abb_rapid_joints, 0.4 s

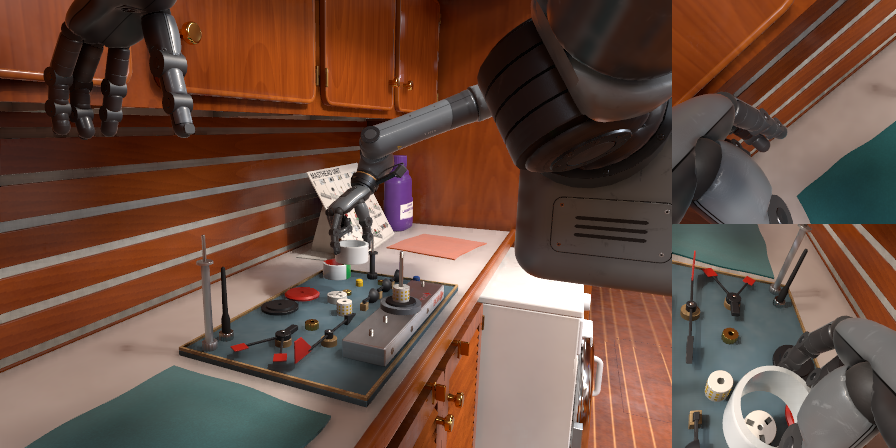R joints 80 86 -93 101 137 -46 -48, 535 -276 137, -16 10 -98, 51 86 1, 44, tips 16 5 124, 27 88 125, 6 44 64, -13 42 57. L joints 61 138 -39 141 114 -54 35, 429 335 397, 0 0 -100, -100 0 0, 96, tips 17 13 122, 29 -106 123, 6 -107 125, -18 -107 121. Torso joints 763. Base. Camera 48 630 390, 49 -85 -20, -87 -50 -1
T_ROB_R: MoveAbsJ [79.7,85.9,-93.2,100.9,136.9,-46.4,-48.3], vmax, fine, tool0;
T_ROB_R: g_MoveTo 44.4;
T_ROB_R: Set_thumb [16.0,4.9,123.6];
T_ROB_R: Set_index [27.3,87.8,125.0];
T_ROB_R: Set_middle [5.6,43.9,64.0];
T_ROB_R: Set_ring [-13.5,41.9,57.1];
T_ROB_L: MoveAbsJ [61.3,138.2,-39.3,141.2,113.8,-53.6,35.0], vmax, fine, tool0;
T_ROB_L: g_MoveTo 96.0;
T_ROB_L: Set_thumb [16.9,12.6,122.0];
T_ROB_L: Set_index [29.1,-106.0,123.5];
T_ROB_L: Set_middle [5.6,-106.9,124.6];
T_ROB_L: Set_ring [-18.0,-107.0,121.0];
Set_torso [763.5];
Set_base [0.0,0.0,0.0];

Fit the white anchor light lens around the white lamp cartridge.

T_ROB_R: MoveAbsJ [84.5,94.8,-89.0,118.1,138.1,-57.8,-53.2], vmax, fine, tool0;
T_ROB_R: g_MoveTo 29.9;
T_ROB_R: Set_thumb [18.5,22.4,123.4];
T_ROB_R: Set_index [26.3,71.2,124.0];
T_ROB_R: Set_middle [5.6,44.9,63.4];
T_ROB_R: Set_ring [-13.5,42.8,56.3];
T_ROB_L: MoveAbsJ [61.2,138.2,-39.3,141.2,113.8,-53.6,35.0], vmax, fine, tool0;
Set_base [0.1,0.0,0.0];
